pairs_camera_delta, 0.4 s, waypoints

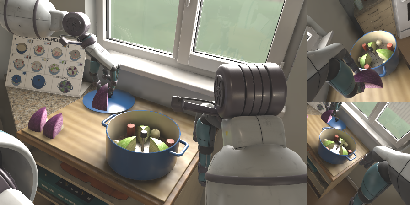R 110 118 592, -8 87 48, 11 -47 87, 119, tips 21 -14 152, 30 130 154, 6 130 154. L -184 -53 988, -9 87 48, -97 -19 16, 9, tips 21 -36 153, 23 -77 155, 9 -55 79. Base. Camera 672, 9 -87 -48

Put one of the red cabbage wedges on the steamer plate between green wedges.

R: position x=+0 y=+0 z=+0 rotation rx=+0.1 ry=+0.0 rz=+0.0 thumb thumb_x=+0 thumb_y=+0 thumb_z=+0 index index_x=+0 index_y=+0 index_z=+0 middle middle_x=+0 middle_y=+0 middle_z=+0 | L: position x=+109 y=+65 z=-106 rotation rx=+1.1 ry=-9.9 rz=-5.9 grip=-9 thumb thumb_x=+1 thumb_y=-15 thumb_z=-4 index index_x=+2 index_y=+15 index_z=-4 middle middle_x=+0 middle_y=+0 middle_z=+0 | base forward=+0 left=+0 turn_left=+0.0
